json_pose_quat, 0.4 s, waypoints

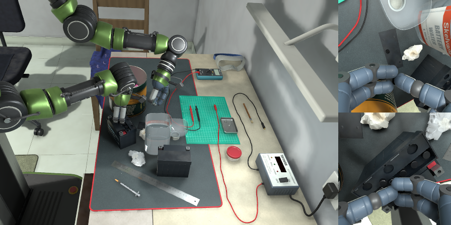R 423 83 87, -11 -12 -99, -2 -99 12, 0, tips 0 -5 129, 12 5 130, -12 5 130. L 555 151 114, -14 -17 -98, -44 -87 21, 0, tips 0 8 130, 12 -5 130, -12 -8 131. Base. Camera 555 -709 862, 5 74 -67, 100 0 7
{"right": {"position": [0.423, 0.083, 0.087], "rotation": [0.061, 0.997, -0.014, -0.053], "gripper": 0.000, "thumb": [0.000, -0.005, 0.129], "index": [0.012, 0.005, 0.130], "middle": [-0.012, 0.005, 0.130]}, "left": {"position": [0.555, 0.151, 0.114], "rotation": [0.099, 0.966, -0.235, -0.051], "gripper": 0.000, "thumb": [0.000, 0.008, 0.130], "index": [0.012, -0.005, 0.130], "middle": [-0.012, -0.008, 0.131]}, "base": [0.000, 0.000, 0.000]}

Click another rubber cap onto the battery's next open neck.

{"right": {"rotation": [0.062, 0.997, -0.015, -0.049], "thumb": [0.000, -0.004, 0.128], "index": [0.012, 0.004, 0.130], "middle": [-0.012, 0.006, 0.130]}, "left": {"position": [0.556, 0.151, 0.111], "rotation": [0.098, 0.965, -0.239, -0.051], "thumb": [0.000, 0.006, 0.128], "index": [0.012, -0.005, 0.131], "middle": [-0.012, -0.004, 0.129]}, "base": [0.001, 0.000, -0.001]}
